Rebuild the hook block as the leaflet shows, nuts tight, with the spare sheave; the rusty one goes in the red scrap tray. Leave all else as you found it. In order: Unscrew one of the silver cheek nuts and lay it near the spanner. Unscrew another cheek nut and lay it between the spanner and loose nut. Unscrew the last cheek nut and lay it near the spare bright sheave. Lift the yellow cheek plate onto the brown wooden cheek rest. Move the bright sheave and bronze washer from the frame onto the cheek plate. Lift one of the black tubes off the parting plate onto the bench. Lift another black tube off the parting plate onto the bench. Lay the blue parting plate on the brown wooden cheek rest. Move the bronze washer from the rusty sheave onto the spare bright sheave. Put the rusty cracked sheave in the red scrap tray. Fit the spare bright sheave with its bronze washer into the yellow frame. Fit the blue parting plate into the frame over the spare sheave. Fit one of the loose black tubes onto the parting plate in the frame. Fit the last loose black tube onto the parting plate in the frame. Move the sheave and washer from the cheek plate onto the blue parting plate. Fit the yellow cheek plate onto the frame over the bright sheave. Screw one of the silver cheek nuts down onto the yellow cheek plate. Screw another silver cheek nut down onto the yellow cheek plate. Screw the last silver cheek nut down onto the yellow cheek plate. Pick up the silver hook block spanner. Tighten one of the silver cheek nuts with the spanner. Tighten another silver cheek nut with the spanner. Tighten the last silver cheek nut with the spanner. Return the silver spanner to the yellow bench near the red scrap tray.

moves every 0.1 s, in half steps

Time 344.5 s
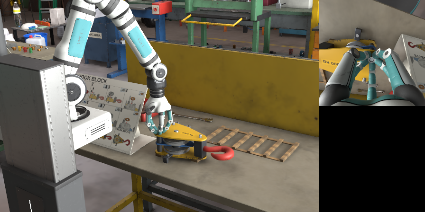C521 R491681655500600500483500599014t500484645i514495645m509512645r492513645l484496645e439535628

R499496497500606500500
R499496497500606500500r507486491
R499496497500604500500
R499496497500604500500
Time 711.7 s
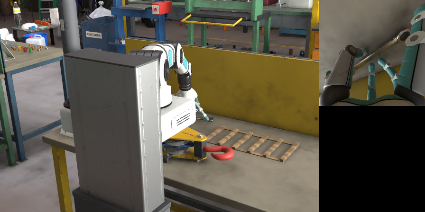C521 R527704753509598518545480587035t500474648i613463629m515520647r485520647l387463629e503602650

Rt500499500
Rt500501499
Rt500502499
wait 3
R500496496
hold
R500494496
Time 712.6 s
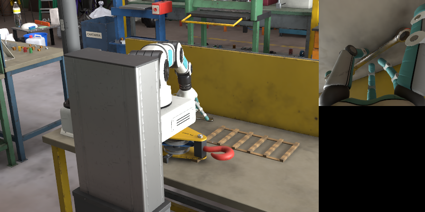C521 R527704753509598518545480587034t500475647i613463629m515520647r485520647l387463629e503601650

hold
R499496495
R499496495t500499500r500501500
R500480496t500496500m502503500r498503500
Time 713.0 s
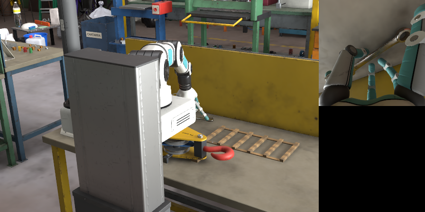C521 R527704753509598518545480587034t500475647i613463629m515520647r485520647l387463629e503600650

R500458496t500492500m504506500r496506500
R499434490t500490500m506509500r494508500
R496416479t500489500m507510500r493510500
R492400458495500501500t500489500m507510500r493510500
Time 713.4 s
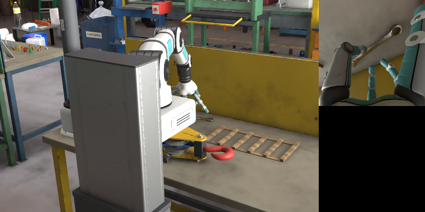C521 R526692751509598518545480587054t500464647i613463629m520528647r480528647l387463629e503584650

R488392439487500506500t500489500m507510500r493510500
R487398429483500509500t500489500m507510500r493510500
R487412425483500509500t500489500m507510500r493510500
R488434434483500509500t500489500m507510500r493510500
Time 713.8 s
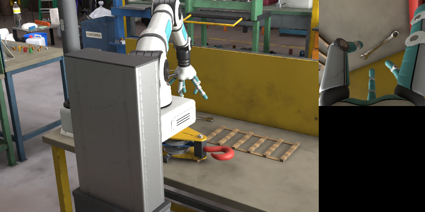C521 R523671737504599509545490589082t500451647i613463629m528539647r472539647l387463629e502558644

R491456453483500509500t500489500m507510500r493510500
R496478472484500507500t500489500m507510500r493510500
Rt500488500m507509500r493510500
Rt500488500m507509500r493510500
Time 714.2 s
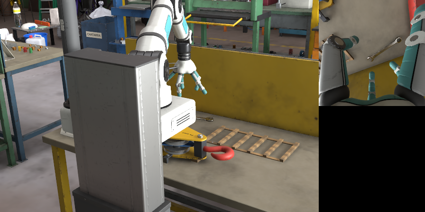C521 R522665731500600500545500589110t500437647i613463629m537551647r463551647l387463629e503554642

Rt500489500m507509500r493509500
Rt500489499m507510499r493509499
Rt500489499m507510499r493509499
Rt500488500m507510500r493510500
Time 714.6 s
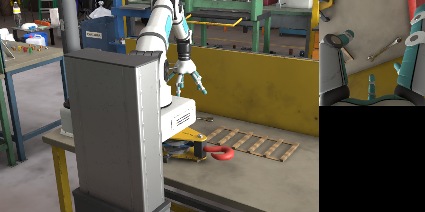C521 R522665731500600500545500589138t500423646i613463629m545562647r455562646l387463629e503555642

Rm507509500r493510500
Rt500493501m505507500r494507500
R501498498t500495500r497504500
hold
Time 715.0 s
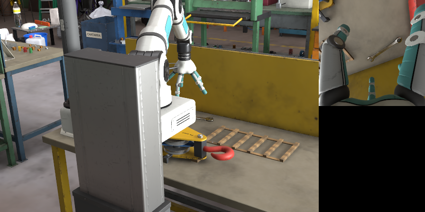C521 R522665731500600500545500589158t500412647i613463629m552572647r447573646l387463629e503555642

hold
hold
hold
hold
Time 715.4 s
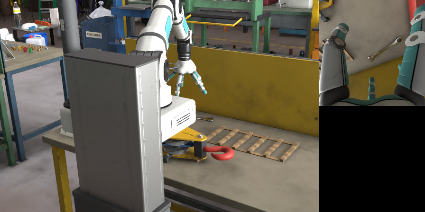C521 R522665731500600500545500589158t500410647i613463629m553573647r447573646l387463629e503555642

hold
hold
hold
hold
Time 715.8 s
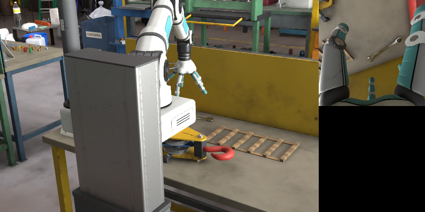C521 R522665731500600500545500589158t500410647i613463629m553573647r447573646l387463629e503555642

done
